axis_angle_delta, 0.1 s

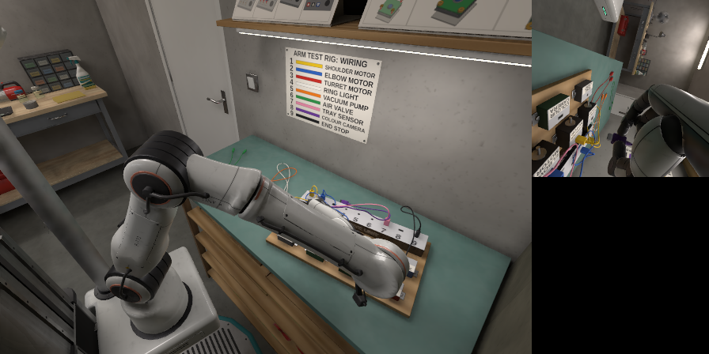R 553 -107 166, 71 55 -43, -61 79 1, 1, tips 24 51 155, 26 82 157, 9 64 89, -14 61 79, -31 59 72. Base. Camera 159 -498 731, 38 70 -60, 85 -52 -7

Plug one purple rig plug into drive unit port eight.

position: -0.2 -0.1 -0.6; rotation: 0.46 -0.28 -0.84 11.9; gripper: 0.0; thumb: 0.3 2.1 -1.1; index: 0.4 -2.1 -1.2; middle: 0.0 -0.1 0.0; ring: 0.0 0.0 0.0; little: 0.1 0.0 0.1
base: 0.0 0.0 0.0
